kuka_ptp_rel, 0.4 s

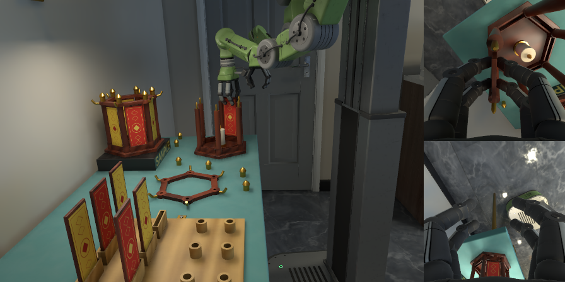R joints 80 -13 69 54 124 143 -111, 152 -615 191, 0 0 -100, -90 43 0, 51, tips 18 -33 147, 18 33 147, -18 32 146, -18 -32 146. L joints -62 26 32 48 131 134 64, 328 -281 183, -2 0 -100, 62 78 -1, 1, tips 18 8 147, 18 -9 147, -18 -8 146, -18 9 146. Torso joints 820. Base. Camera 422 1071 455, 0 -95 -31, -100 2 -6

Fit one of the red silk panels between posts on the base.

R: PTP_REL {A1 -0.03, A2 -0.09, A3 0.06, A4 0.06, A5 -0.03, A6 0.03, A7 0.00}
L: PTP_REL {A1 0.06, A2 0.46, A3 -3.15, A4 0.36, A5 2.71, A6 -4.05, A7 2.61}
L: GRIP(0.0)
